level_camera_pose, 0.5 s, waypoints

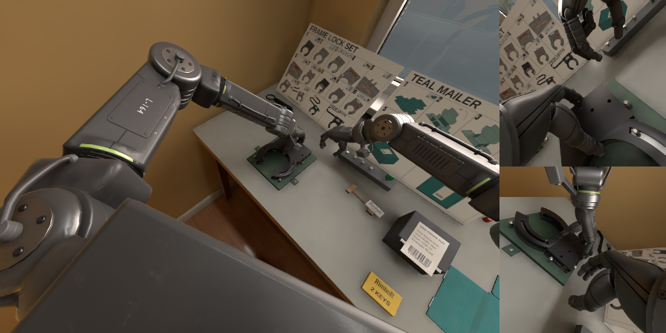R 278 503 391, 0 100 2, -66 -1 75, 36, tips 13 15 105, 20 64 106, 5 64 106, -8 34 55, -18 33 50. L 166 550 441, -1 100 0, -76 -1 -65, 76, tips 13 5 104, 20 -83 106, 5 -83 105, -9 -36 47, -18 -35 43. Base. Camera 1368, 0 84 54, 100 0 0
R569626348500600502434499575036t500500500i500500500m500500500r500500500l500500500 L541637360499600500424499435076t500500500i500500500m500500500r500500500l500500500 B500500500

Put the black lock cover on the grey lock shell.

Rm500499500r500500499 L541638360499600500424499435060t499484502i500508501m499509501l501501501
